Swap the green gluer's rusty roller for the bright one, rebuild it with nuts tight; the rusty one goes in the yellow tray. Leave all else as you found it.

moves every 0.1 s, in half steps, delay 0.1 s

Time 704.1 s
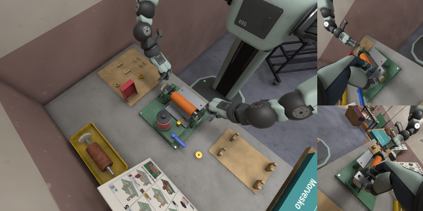C564 R499642353500600500569500428006t513529603i520547604m505549604r492535548e503555426 L542640307500600500569500428015t512477605i520449606m505449605r492464547e613552308

R524478448m500498500r500501499 L459488509
R514498470t499494503i501503502m501501502r500498508 L479508505
Rt499496503i501500502m501499502 L494508503
Rt499499502m500498501 L500500503
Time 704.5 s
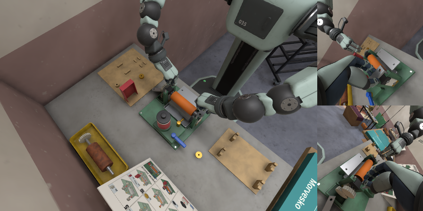C564 R504636342500600500569500428000t513533602i519544604m505547604r492535549e505555418 L533636309500600501569500428015t512477605i520449606m505449605r492464547e607553310

R502498504t500503500i500496500m500496500
R503498503t500505500m500495500
Rt500504500
Rt500504500
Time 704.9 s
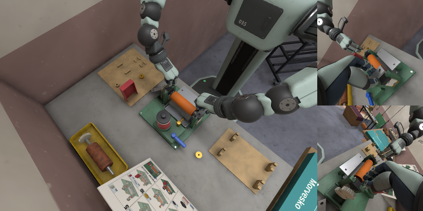C564 R504636342500600500569500428000t513533604i520543605m505544605r492534555e505555418 L533636309500600500569500428015t512477605i520449606m505449605r492464547e607553310

Rt500502499i499498499
Rt500506498i499496499m499496498r500500499
Rt500504499i499497500m499497499r500500498
R496490507500504500500t500502499i500499500m500500499
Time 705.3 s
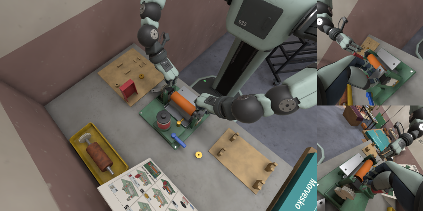C564 R504636342500600500569500428000t513534604i520542605m505542605r492534555e505555418 L533637309500600500569500428015t512477605i520449606m505449605r492464547e607554310

R488474516500514500500t500495500i501508501m500507500r500500499
R474462531500524500500t500488500i501515500m500515500r500500501
R461458545500532500500t500486500m500517501r500500502
R454484553500536500500t500489500i500513499
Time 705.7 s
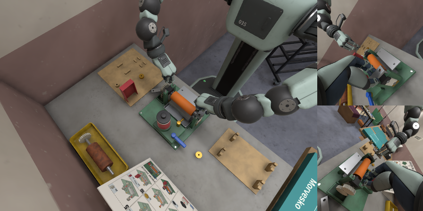C564 R501631345500600500562500421005t513530604i520547607m505548605r492534554e506552423 L533637309500600501569500428015t512477605i520449606m505449605r492464547e607553310

R457528550500538500500
R463570540500542500500
R476602526500548500500 Lt503486496
R485618519500542500500
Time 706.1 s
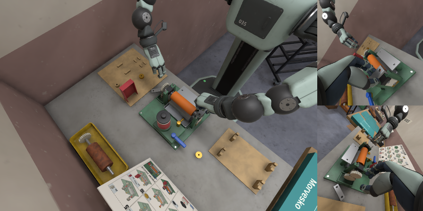C564 R492636354500600500536500407027t512520604i520559606m505560606r492534555e504552433 L533636309500600500569500428015t512477605i520449606m505449605r492464547e607554310

R495618512500524500500
R499604507499510501500
R499582504
R501554501
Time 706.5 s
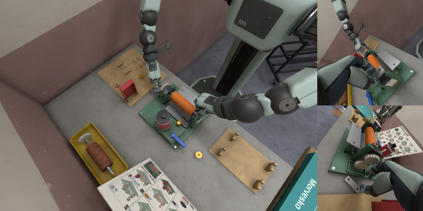C564 R489661357501600500516500401028t513519604i520560606m505560606r492534555e497563429 L533637309500600500569500428015t513477605i520449606m505449605r492464547e607554310

R504530501
R503514503501500501500
R501506501
R503502500500500500500
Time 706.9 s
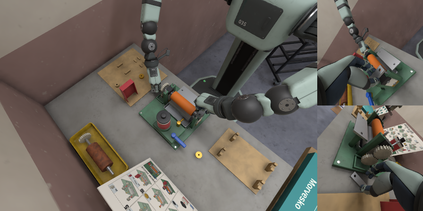C564 R489669357500600500516500401028t513519604i520560606m505560606r492534555e495568426 L533637309500600500569500428015t513477605i520449606m505449605r492464547e607553310

hold
R501498501 Lt501486496
hold
hold
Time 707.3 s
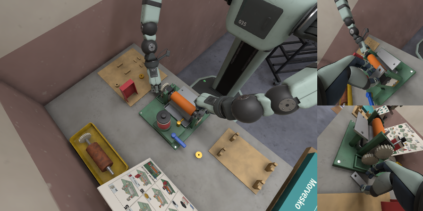C564 R489670357500600500516500401028t513519604i520560606m505560606r492534555e495569426 L533637309500600500569500428015t513477605i520449606m505449605r492464547e607553310

R504512498e494516497
R507526498
R504532498
R503530500
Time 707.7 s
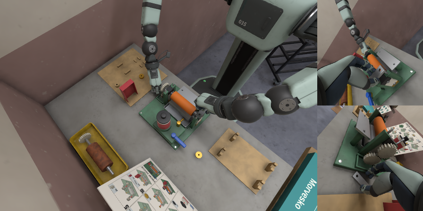C564 R490674357500600500516500401028t513519604i520559606m505560606r492534555e494572425 L533637309500600500569500428015t513477605i520449606m505449605r492464547e607554310

R504520501
Ri500504500
Ri501506500
hold
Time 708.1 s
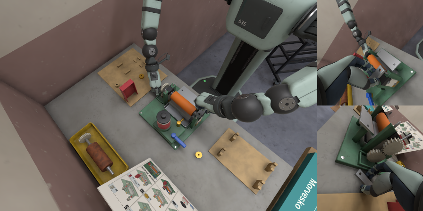C564 R489676357500600499515499401026t513519604i519555605m505560606r492534555e493574425 L532636309500600500569500428015t513477605i520449606m505449605r492464547e607554310

Rt500502500i501502501m500498500
Rt500505500i501499501m500494500 L503498500
hold
Rt500505500i501497501m500494500
Rt500506500i500502501m500494500
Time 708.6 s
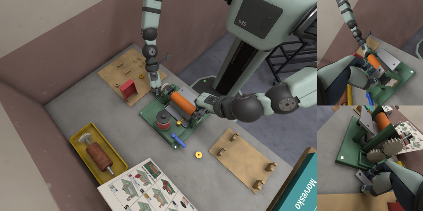C564 R489676357500600500515500401022t512520605i519553605m505555606r492534555e493574424 L533636309500600500569500428015t513477605i520449606m505449605r492464547e607554310

Rt501507500i500503500m500494500
Rt501508500m500496500
Rt501505499i501501500m500498499
Rt501509498i500498500m500496498
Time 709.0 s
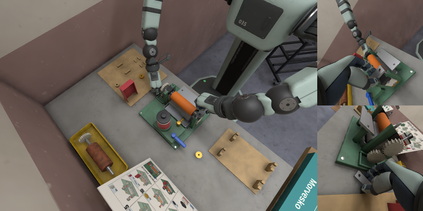C564 R490676357500600500515500401019t512521605i520552605m505551606r492534555e493574424 L533636309500600500569500428015t513477605i520449606m505449605r492464547e607554310

Rt502513496i500495499m500494497r500500498
Rt502516496i499495499m500493497
R501500501r500500497 L500502500
R501490501m499493497 L497504500
R500474503i500496499r500500498 L499508501
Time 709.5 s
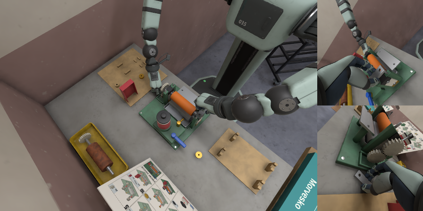C564 R490676357500600501516501401016t512523605i519551605m506551606r492534553e493574424 L532637309500600500569500428015t513477605i520449606m505449605r492464547e607554310

R497456506r500500498 L503512503
R499440507500490500500 L504508504
R500424503500476500500t500513496i499495498r500500498 L503502503
R508406494500466500500 L501500501
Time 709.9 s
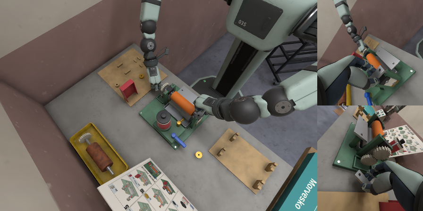C564 R489666357500600500521500402015t512523605i520551605m505551606r492534551e495568427 L532639309500600500569500428015t513477605i520449606m505449605r492464547e606555309

R516396482500462500500r500501498
R530396468500460500500
R542406455500458500500
R550424446500462500500t501513497r500501499 Lt500486496
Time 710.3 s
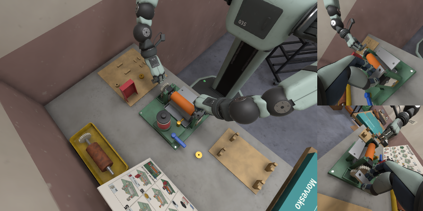C564 R493644352500600500548500412015t512523605i519551605m505551606r492535549e501557428 L532639309500600500569500428015t513477605i520449606m505449605r492464547e606555309

R552446444500466500500
R544478456501474499500
R530500471500482500500r500501499
R515512487500490500500
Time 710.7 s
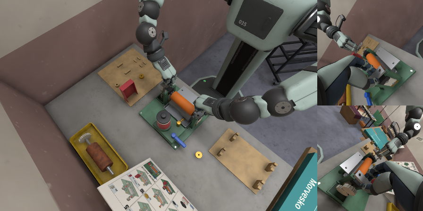C564 R503636342500600501567500426015t512523605i519551605m505551606r491535548e505554419 L532639309500600500569500428015t511477605i520449606m505448605r492464547e606555309

R506514497
R503510503
Lt503487496i498509497m500506497
R500500503
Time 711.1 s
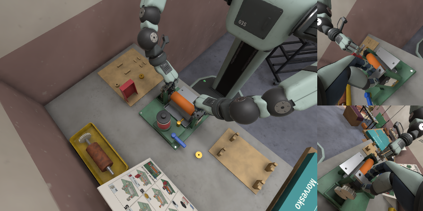C564 R504638341500600500569500428015t512523605i519551605m505551606r491536547e505556416 L532639309500600500569500428015t511477605i520449606m505448605r492464547e606555309

hold
R501500501
hold
hold
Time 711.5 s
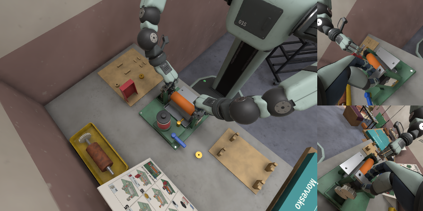C564 R504639341500600500569500428015t512523605i519551605m505551606r491536547e505556416 L532639309500600500569500428015t513477604i519449606m505449605r492464547e606555309

Rt500513497
R503498500 L500500503
R504500498 L497502506
R506504497 L497504506501498499500
R504508498497500500500 L500506503
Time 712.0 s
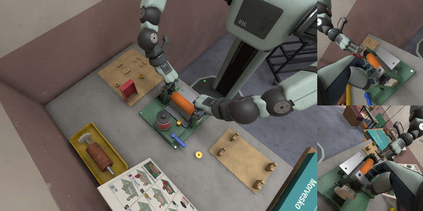C564 R504639340500600500569500428015t512523605i519551605m505551606r491536547e505556416 L532640309500600500569500428015t513477604i519449606m505449605r492464547e606555309

R501508501 L501508501500500500500
R500508503 L503510503
R501510501 L503510503
R501512501 L501508501
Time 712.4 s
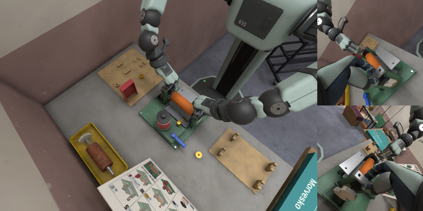C564 R504641340500600499569499428015t512523605i519551605m505550606r491536547e505557415 L532642309500600501569500428015t513477604i519449606m505449605r492464547e605556309

R501510501 L500508500
R501510501 L501508501
R503510503 L503510503
R503508503 L503510503
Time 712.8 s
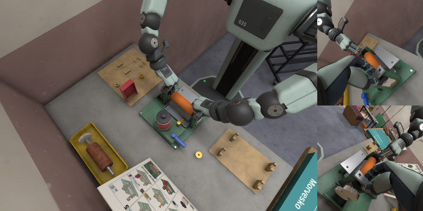C564 R504644340500600499569499428015t512523605i519551605m505550606r491536547e504559414 L531644309500600501569500428015t513477604i519449606m505449605r492464547e604557309

R501508501 L501508501
R501510501 L501508501
R501508501 L501506501
hold
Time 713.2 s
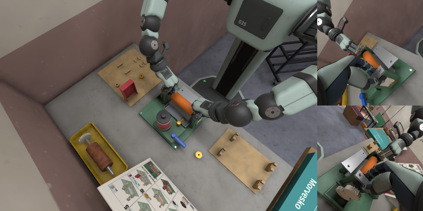C564 R504646340500600499569499428015t512522605i519550605m505550605r491536547e504560414 L531646310500600501569500428015t513477604i519449606m505449605r492464547e603559308

hold
R501498501500500500500 Lt501486497m500505499
hold
R501500501
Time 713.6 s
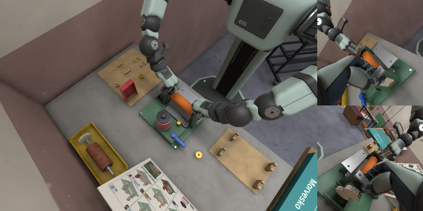C564 R504645340500600499569499428015t512522605i519550605m505550605r491536547e504559414 L531647310500600501569500428015t513477604i519450606m505449605r492464547e603559308

hold
R501498501
hold
Rt499513496
hold
Rt499509498i500497499m500495498 L501502501t501490497i500506498m500503498
Rt500503500i500499500m500499500 Lt500497500i500502500m500501500
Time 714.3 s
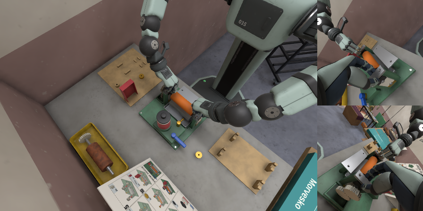C564 R504645340500600499569499428015t511522605i519550605m505550606r491536547e504559414 L531646310500600501569500428015t512477605i519450606m506449605r492464547e603559308

Rt501500500i500501500m500501500 Lt500501500i500499500m500499500
Rt501500500
R501500501t500499500i500501500m500501500 Li499499500m500499500
Ri500502500m500501500 Lt500501500i499499500m500499500
